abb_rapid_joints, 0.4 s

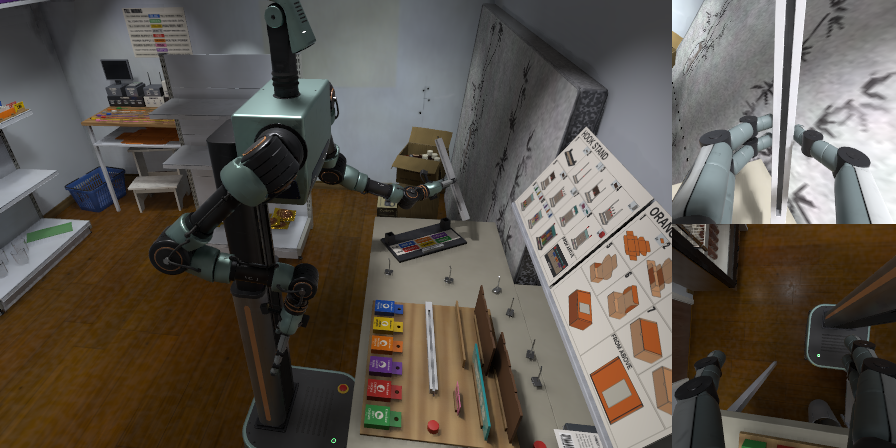R joints -55 10 133 0 -98 -90, 51 -292 962, -33 -14 -93, -14 99 -10, 126, tips 0 -75 146, 12 74 147, -12 74 147. L joints -3 23 70 -90 -40 -112, 536 581 1046, 72 69 -1, 57 -58 58, 16, tips 0 16 144, 12 -17 146, -12 -17 146. Torso joints 932. Base. Camera 366 -1043 1878, -16 82 -55, 98 17 -3
T_ROB_R: MoveAbsJ [-55.1,10.0,133.3,0.1,-98.3,-89.7], vmax, fine, tool0;
T_ROB_R: g_MoveTo 126.1;
T_ROB_R: Set_thumb [0.0,-74.9,145.6];
T_ROB_R: Set_index [11.5,73.6,146.7];
T_ROB_R: Set_middle [-11.5,73.6,146.7];
T_ROB_L: MoveAbsJ [-2.7,23.4,70.3,-90.4,-40.2,-111.9], vmax, fine, tool0;
T_ROB_L: g_MoveTo 15.6;
T_ROB_L: Set_thumb [0.0,15.8,143.9];
T_ROB_L: Set_index [11.5,-16.9,145.8];
T_ROB_L: Set_middle [-11.5,-16.9,145.5];
Set_torso [932.0];
Set_base [0.0,0.0,0.0];

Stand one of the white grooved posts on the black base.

T_ROB_R: MoveAbsJ [-55.1,10.2,133.3,0.2,-98.2,-89.6], vmax, fine, tool0;
T_ROB_L: MoveAbsJ [-6.3,27.7,68.8,-103.9,-34.5,-122.7], vmax, fine, tool0;
T_ROB_L: g_MoveTo 1.0;
T_ROB_L: Set_thumb [0.0,-8.2,131.9];
T_ROB_L: Set_index [11.5,7.1,134.8];
T_ROB_L: Set_middle [-11.5,4.3,136.8];
Set_base [0.0,-0.1,0.0];
